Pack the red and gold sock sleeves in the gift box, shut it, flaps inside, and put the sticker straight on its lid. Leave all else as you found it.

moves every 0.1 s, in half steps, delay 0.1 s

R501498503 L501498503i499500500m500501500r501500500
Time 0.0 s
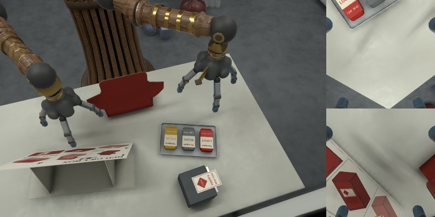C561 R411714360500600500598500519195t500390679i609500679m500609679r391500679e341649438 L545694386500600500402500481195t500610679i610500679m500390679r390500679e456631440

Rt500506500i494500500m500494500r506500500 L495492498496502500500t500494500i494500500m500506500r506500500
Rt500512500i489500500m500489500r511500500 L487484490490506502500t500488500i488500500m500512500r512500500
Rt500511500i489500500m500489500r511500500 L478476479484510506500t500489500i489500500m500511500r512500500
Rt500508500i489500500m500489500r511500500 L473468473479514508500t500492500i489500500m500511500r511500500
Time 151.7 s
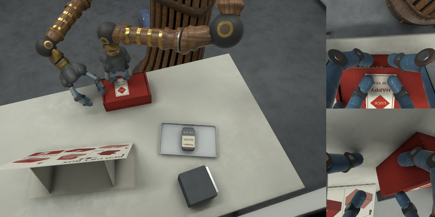C561 R422734400558573463579439502087t500447679i552500679m500554679r448500679e424662520 L450725424498599511553492584041t500530679i530500679m501469679r469500679e551632395

Rm507477494 L514504504505500489500
L517502501505500485500
Rm507476494 L518500493505500485500m497499501r501499500e478488490
L514500484
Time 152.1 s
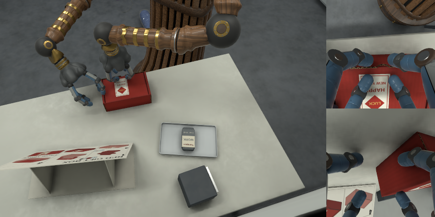C561 R422734400557573463579439502087t500447679i552500679m500554679r448500679e424662520 L453725425506599513553486584039t500530679i530500679m503471678r468502680e548631395

L510500474502500496500m497497502r502498499
Rm507475493 L509500469m497497502
L508500466m497496502
Rm507475493 L508500466
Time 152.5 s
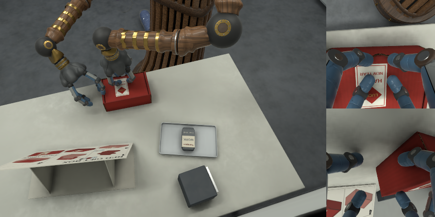C561 R422734400557573463579439502087t500447679i552500679m500554679r448500679e424662520 L455724419508599514552483584038t500530679i530500679m500472678r470500679e548629393

Rm507474493 L508502466m499495502
L509502465m499494502
L507500464
L507500464m499492503
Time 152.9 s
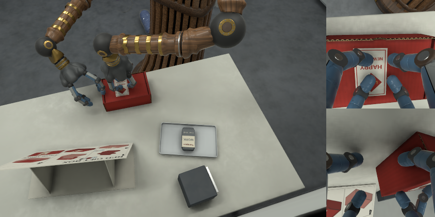C561 R422734400557573463579439502087t500447679i552500679m500554679r448500679e424662520 L457724413509599514552483584037t500530679i530500679m500473678r470500679e550627391

Rm507473493 L508500466
L508500466m499492503e500488489
R501510503 L509488475499498497500e501484487
R499504502m507473492 L510466493496498498500m499492503e508482488
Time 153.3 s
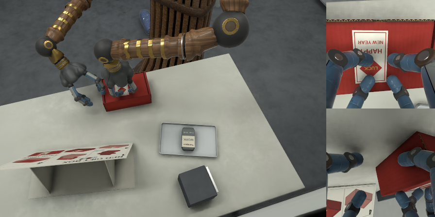C561 R422734400558573463579439502086t500447679i552500679m500553679r448500679e424662520 L458724404509599514552483584040t500530679i530500679m499470679r470500679e552625390

R495490502 L518444519492500499500m500499501e517480486
R490472502 L531430544488502497500m501504499e522480486
R482452505 L538426558485500495500m501505498e519480487
R473434512m502494498 L540428562483500495500e509482489
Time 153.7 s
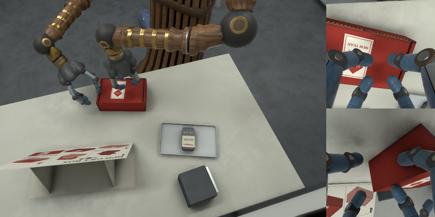C561 R421730400556574463580440501064t500447679i552499679m506531673r448500679e424662520 L463711409510599507552488585043t500530679i530500679m499468680r470500679e556621387

R461428518m495516506 L536440553485500494500e502486490
R453434523m494522507 L525460537491500496500e496490494
R452446525m494520505 L513478521
R460456522m497511502 L504492506499500497500
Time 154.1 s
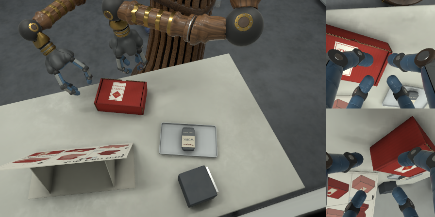C561 R411715404554575463581442501077t500447679i552500679m502544678r448500679e423662522 L470700419512599498552496586041t500530679i530500679m500470679r470500679e559618385

R471468516
R482480512 L501500503
R490488507m500501500
hold
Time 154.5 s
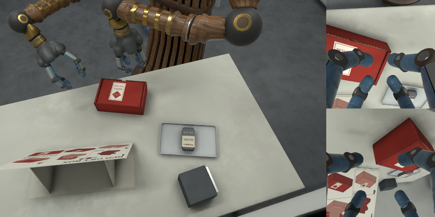C561 R406709406555575463581441501084t500447679i552500679m500551679r448500679e420662523 L470699418513599498551495586041t500530679i530500679m500470679r470500679e558618385

hold
hold
hold
R501498503
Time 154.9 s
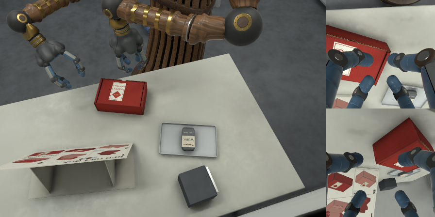C561 R405709407555575463581441501085t500447679i552500679m500552679r448500679e420662523 L470699419513599498551495586041t500530679i530500679m500470679r470500679e558618385

hold
hold
hold
hold
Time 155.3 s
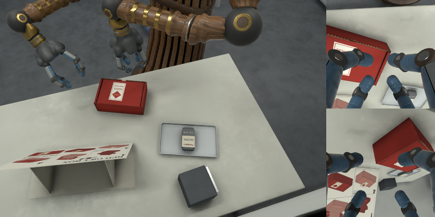C561 R405709407555575463581441501085t500447679i552500679m500552679r448500679e420662523 L470699419513599498551495586041t500530679i530500679m500470679r470500679e558618385

done
